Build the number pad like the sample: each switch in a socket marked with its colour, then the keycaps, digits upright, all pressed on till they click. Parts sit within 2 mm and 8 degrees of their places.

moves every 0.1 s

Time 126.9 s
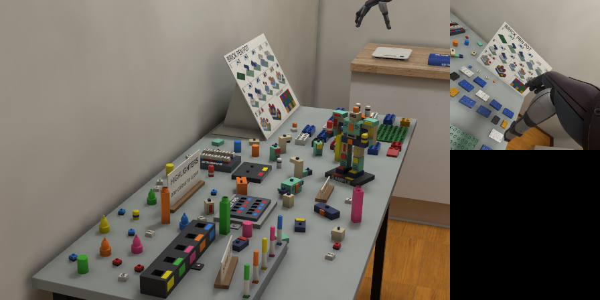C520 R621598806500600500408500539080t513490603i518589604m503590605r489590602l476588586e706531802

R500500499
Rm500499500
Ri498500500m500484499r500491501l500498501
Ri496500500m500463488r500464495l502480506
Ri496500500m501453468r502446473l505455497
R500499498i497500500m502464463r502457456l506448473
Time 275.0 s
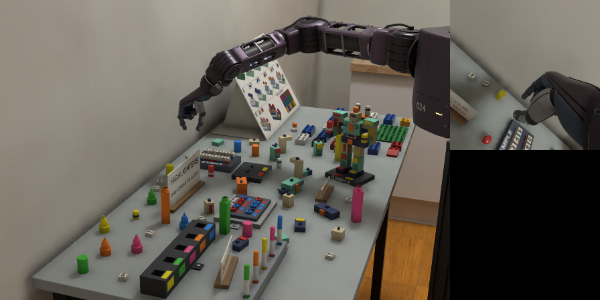C520 R479650699500600500403500525015t512520605i513559606m505537562r491534555l482532550e562590722

R513498506500473500500
R511500506500476500500
R508501504500482500500
R504500502500490500500
hold
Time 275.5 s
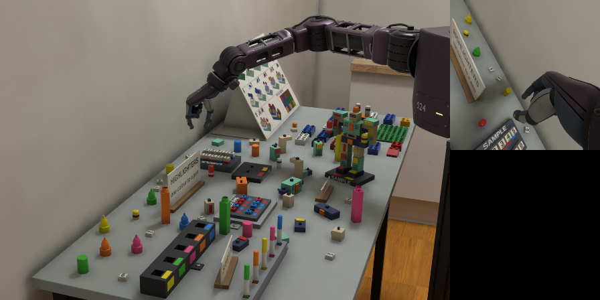C520 R484650702500600500401500489015t512520605i513559606m505537562r491534555l482532550e568591727

R501500499
hold
hold
B499503494
B497508484
B495515472
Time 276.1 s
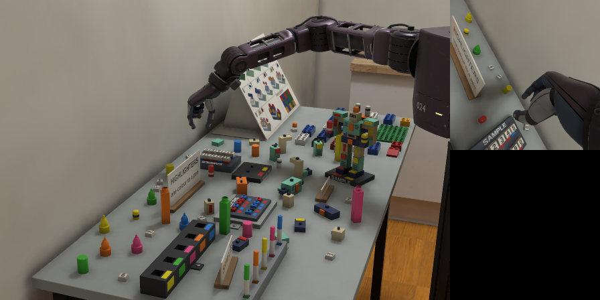C520 R485650703501600500401501490015t512520605i513559606m505537562r491534555l482532550e571591728

B493520461
B492526450
B491530442
B490533435
B489536429
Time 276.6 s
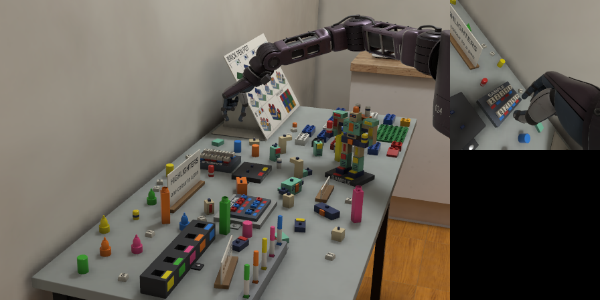C520 R512650721500600500400500510015t512520605i513559606m505537562r491534555l482532550e600591729

B488539425
B488541422
B488541422
B489540423
B489538426
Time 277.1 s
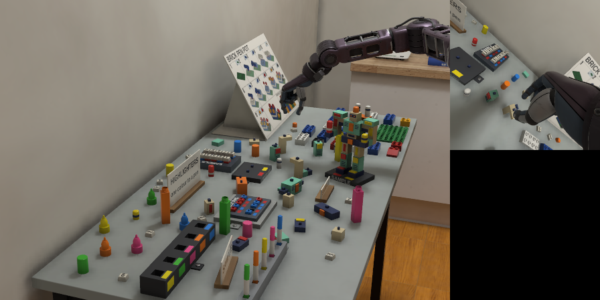C520 R556650738500600500408500538015t512520605i513559606m505537562r491534555l482532550e642591720

B490535431
B490532437
B491527446
B492523455
B494518465
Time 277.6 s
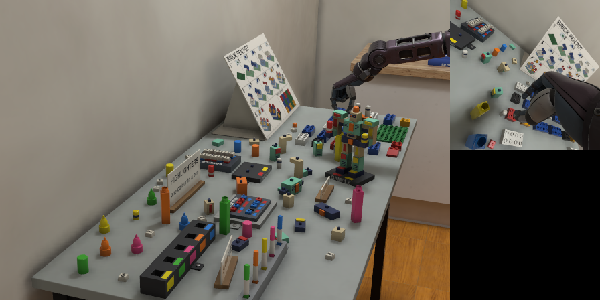C520 R589650742500600500417500556015t512520605i513559606m505537562r491534555l482532550e672591705

B496512476
R499500499 B498506488
hold
hold
hold
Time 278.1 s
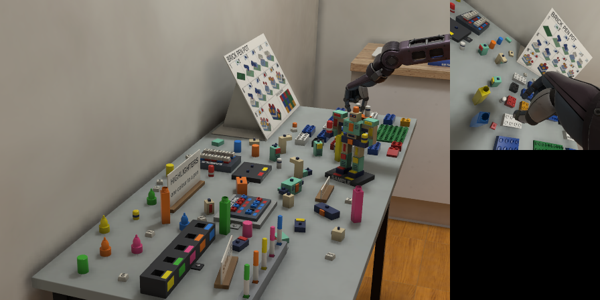C520 R599650742500600500421500561015t512520605i513559606m505537562r491534555l482532550e677591701

hold
hold
hold
hold
R504509497500492500500
